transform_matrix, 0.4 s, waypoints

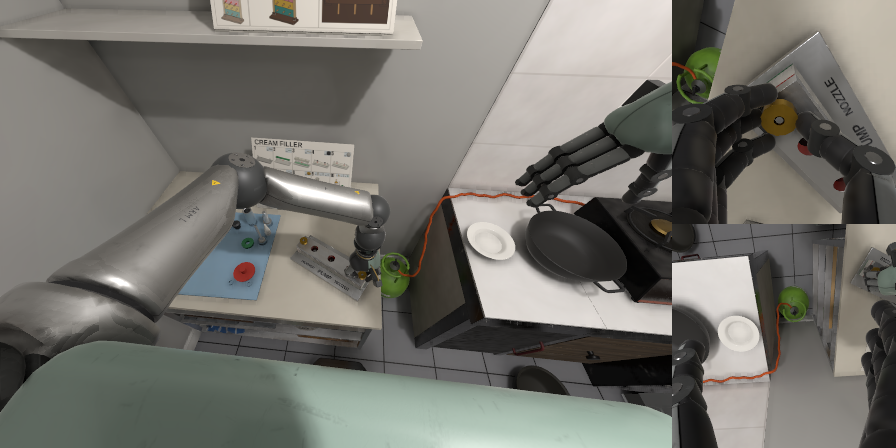R 409 -344 1360, 0 0 -100, 0 100 0, 126, tips 0 -75 145, 23 74 147, 0 74 147, -23 74 147. L 450 -45 905, 0 0 -100, -37 93 0, 24, tips 0 18 144, 23 -14 145, 0 -24 147, -23 -13 145. Base. Camera 128 6 1604, 60 6 -80, 10 -99 0
right matrix: -1.000 0.001 -0.002 0.409 0.001 1.000 0.001 -0.344 0.002 0.001 -1.000 1.360; gripper: 0.126; thumb: 0.000 -0.075 0.145; index: 0.023 0.074 0.147; middle: 0.000 0.074 0.147; ring: -0.023 0.074 0.147
left matrix: -0.931 -0.366 0.001 0.450 -0.366 0.931 0.004 -0.045 -0.002 0.003 -1.000 0.905; gripper: 0.024; thumb: 0.000 0.018 0.144; index: 0.023 -0.014 0.145; middle: 0.000 -0.024 0.147; ring: -0.023 -0.013 0.145
base: 0.000 0.000 0.000

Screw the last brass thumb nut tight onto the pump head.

left matrix: -0.838 0.546 -0.002 0.451 0.546 0.838 0.004 -0.046 0.004 0.002 -1.000 0.905; gripper: 0.010; thumb: 0.000 0.016 0.143; index: 0.023 -0.019 0.146; middle: 0.000 -0.016 0.145; ring: -0.023 -0.017 0.146
